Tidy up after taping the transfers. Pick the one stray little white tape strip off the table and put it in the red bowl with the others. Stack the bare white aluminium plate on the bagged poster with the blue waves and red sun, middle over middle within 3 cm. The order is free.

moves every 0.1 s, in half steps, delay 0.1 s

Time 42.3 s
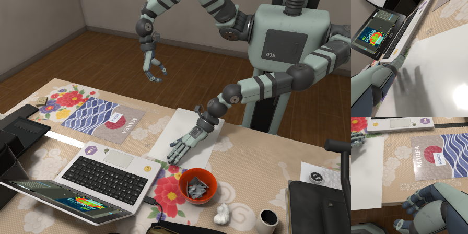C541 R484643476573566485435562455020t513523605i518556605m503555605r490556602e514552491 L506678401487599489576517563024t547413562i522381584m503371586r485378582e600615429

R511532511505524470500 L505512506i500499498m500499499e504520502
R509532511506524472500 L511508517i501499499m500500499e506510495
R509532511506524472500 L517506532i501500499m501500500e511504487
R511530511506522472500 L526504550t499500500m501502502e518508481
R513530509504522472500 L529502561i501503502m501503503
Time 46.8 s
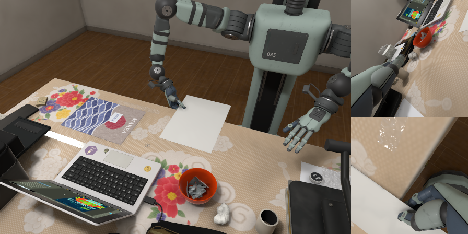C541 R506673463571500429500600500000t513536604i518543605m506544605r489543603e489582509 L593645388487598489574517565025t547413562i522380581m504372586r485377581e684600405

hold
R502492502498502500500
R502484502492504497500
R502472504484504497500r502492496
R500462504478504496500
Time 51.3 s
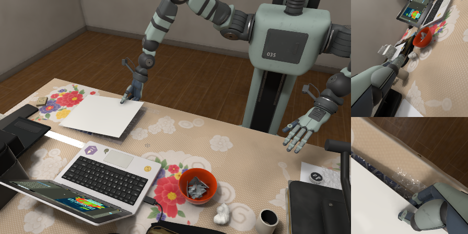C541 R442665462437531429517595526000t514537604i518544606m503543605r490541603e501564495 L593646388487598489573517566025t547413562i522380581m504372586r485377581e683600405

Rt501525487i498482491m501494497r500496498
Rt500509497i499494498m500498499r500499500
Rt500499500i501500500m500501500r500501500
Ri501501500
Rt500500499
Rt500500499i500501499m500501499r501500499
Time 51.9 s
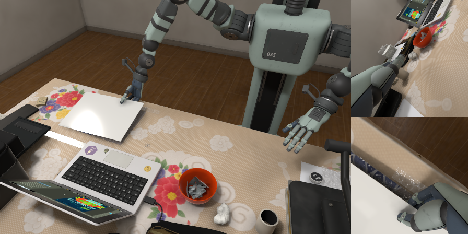C541 R442665462437531429517595526000t514534604i519546606m503545605r489544603e501564495 L593646388487598489573517566025t547413562i522380581m504372586r485377581e683600405

Rt500498499i500503499m500502499r501501499
Rt500493500i500506500m500508500r500507499
Rt499493501i500507500m500507500r500507500
Ri499505500r500506500
R502496500502500498500t499497501r500506499
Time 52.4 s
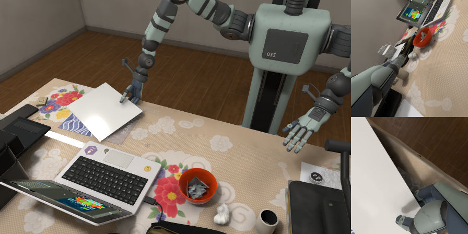C541 R442665462437531429517595526012t513528604i519553605m503552605r490551602e501564495 L593646388487598489573517566025t547413562i522380581m504372586r485377581e683600405

R500494498509502489500t500497500i499502500m501502500r499507499
R499492494518504477500i499501500r499504500
R498490496523504472500t500495500i500503500m501504500r500503500
R498492498525502470500t500497500i500501500m500502500r500499500
R500494500527502472500t500495500i500504500m500505500r500502500
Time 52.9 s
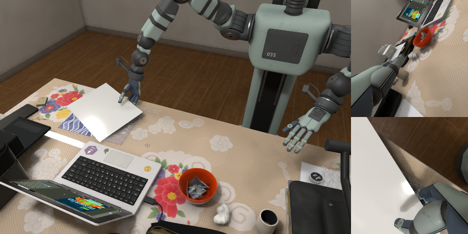C541 R442665462442550435532587538020t513524604i518557605m504556605r489557602e504562492 L593646388487598489573517566025t547413562i522380581m504372586r485377581e683600405

R500494500529502472500t500498500i500502500m500502500r500501500e497512486
R502494500528500474500t500495500i500506499m500504500r500505500e493516493
R504496502528500474500t500498500i500503499m500501500r500502500
R504496502528500474500t500495500i500506499m500504500r500505500e487530485
R504496502530500475500t500497500i500503500m500502500r500502500
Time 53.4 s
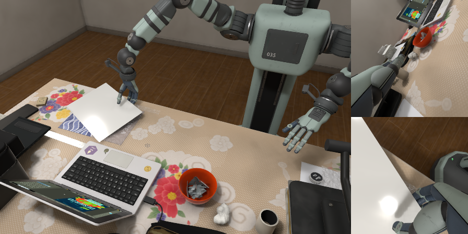C541 R442665462457577452551564557030t513519604i518563605m504560605r489561602e503565489 L593646388487598489573517566025t547413562i522380581m504372586r485377581e683600405

R506498505528500474500t500494500i500505500m500505500r500505500
R507500507528500476500i500502501r500505500
R509500509526500478500i500500501
R511498509522500480500r500502500
R515494513515500485500r500499500
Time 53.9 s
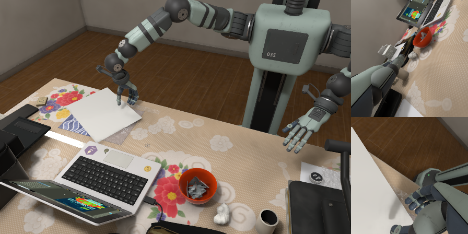C541 R444666464476593473562536570041t513513604i518567605m504566605r489567602e500575483 L593646388487598489573517566025t547413562i522380581m504372586r485377581e683600405

R517492517509500493500r500499500
R517484517504500496500
R519474518
R524456524498500504500
R529434533493500507500e527424532
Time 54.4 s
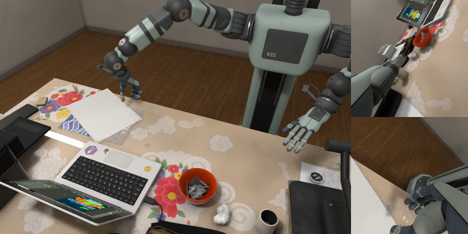C541 R448662468482596479564528572041t513513604i518566606m504566605r489567602e501575482 L593646388487598489573517566025t547413562i522380581m504372586r485377581e683600405

R535412539487500511500e540404552
R537402539485500513500 L504498502
R531412535487502513500
R524434524489500509500
R513466513
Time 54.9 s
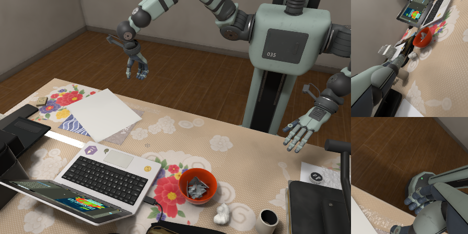C541 R455640477472591469560542568041t513513604i518566606m504566605r489567602e513551494 L593645388487598489573517566025t547413562i522380581m504372586r485377581e683600405

hold
hold
hold
R500496502502496500500t500498500i500501500m500502500r500501500
R498496502506490499500t500495500i500505500m500505500r500505500
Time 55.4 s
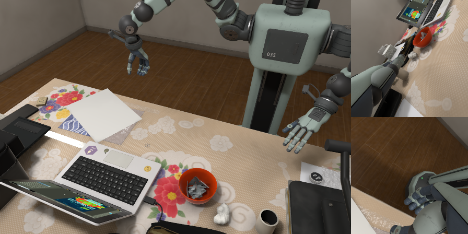C541 R456638478471590467560543567041t513513604i518566606m504566605r489567602e515548497 L593646388487599489573517566025t547413562i522380581m504372586r485377581e683600405

R492496501510480497500t500494500i500506500m500506500r500506500
R488496501514472495500
R486496501516468495500
R486494501518466496500
R486494501518466496500
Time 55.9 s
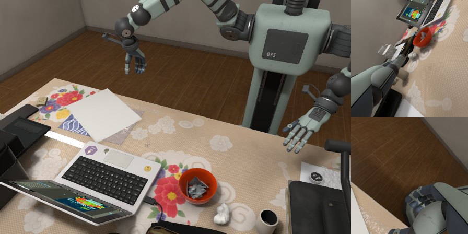C541 R453637478481594473544533583052t512507604i518572606m504572605r489572602e516551489 L593646388487598489573517566025t547413562i522380581m504372586r485377581e683600405

R486496501518466496500
R486496501518466496500
R486496503519466494500
R486494501519464494500
R486496501518464496500
